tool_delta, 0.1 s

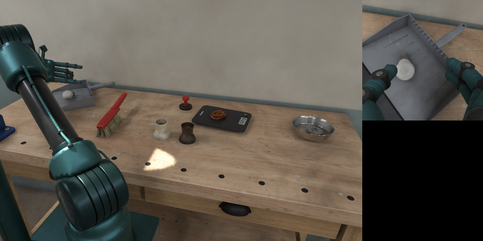R -528 440 1190, 37 58 73, 93 -25 -27, 71, tips 0 -47 143, 35 103 129, 12 42 144, -12 42 144, -35 103 129. Camera 562, 0 48 88, 100 0 0

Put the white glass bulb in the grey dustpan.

R514529469499499500505t500499502i500500500m500504502r500503502l500500500
